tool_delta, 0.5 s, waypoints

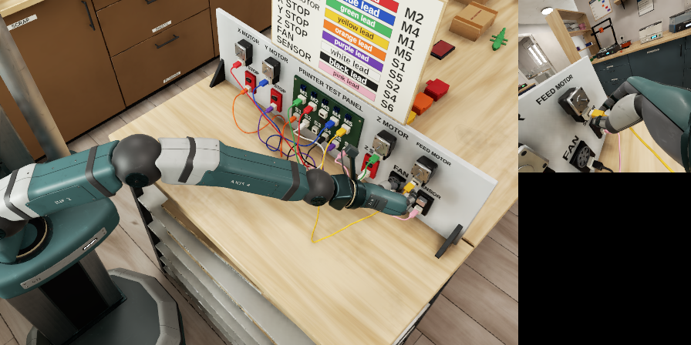R 328 852 619, 64 45 61, 69 0 -72, 3, tips 16 33 124, 16 58 125, 7 45 63. Base. Camera 1009, -1 78 62, 100 1 0

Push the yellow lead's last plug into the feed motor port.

R498503504500500500497t502520493i503483494m500500500
